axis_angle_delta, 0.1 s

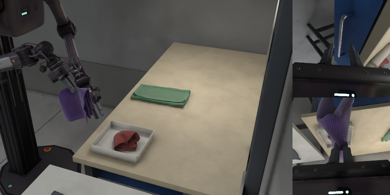R 448 -169 1022, 56 6 -82, -1 100 7, 8. L 441 40 755, 63 -34 -70, 74 0 67, 36. Base. Camera 1218 -1265 1737, -31 81 -50, 93 36 0

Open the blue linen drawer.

right position: 0.0 0.0 0.0; rotation: -0.72 -0.19 0.67 0.1; gripper: 0.5
left position: 0.4 -0.2 -0.5
